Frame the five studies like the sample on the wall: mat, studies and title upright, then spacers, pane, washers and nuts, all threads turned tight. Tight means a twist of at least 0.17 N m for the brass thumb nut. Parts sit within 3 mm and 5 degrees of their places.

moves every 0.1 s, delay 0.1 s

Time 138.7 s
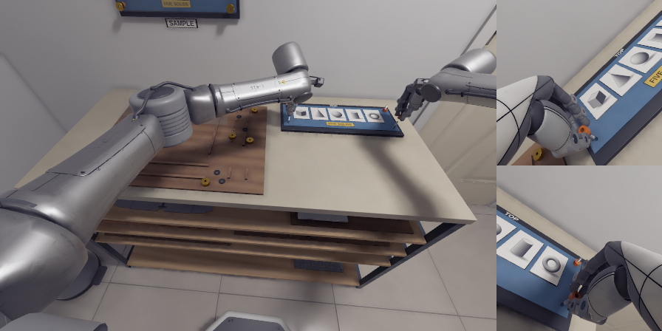C548 R632609407500600500517500598009t516537634i525562635m506562635r489545565e631538295 L536609415500600500472500404009t516463635i526437635m507439635r489456565e456563339

Rt498505498 Lt499497499m500501500
Rt498505498 Lt499496499i500503499
Rt498505499 Lt499495498
R498498499t498505499 L498499499t499495499m500502499r500500499
R498498499500501500500t498505499 Lt499495499
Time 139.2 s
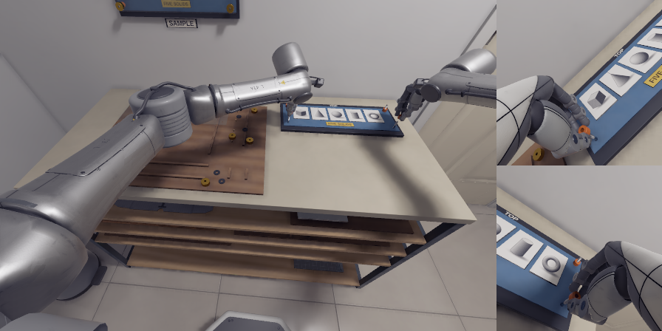C548 R632610407500600500517500599009t516537634i525562635m506562635r489545565e631538295 L536609415500600500472500404009t516463634i526437635m507439636r489456566e456563339

Rt498505498 L498499499t499496499
Rt498505498 Lt499496498
Rt498505498 Lt499496498
Rt498505499 Lt499495499
R499500499t498505499 L498501499t499495499
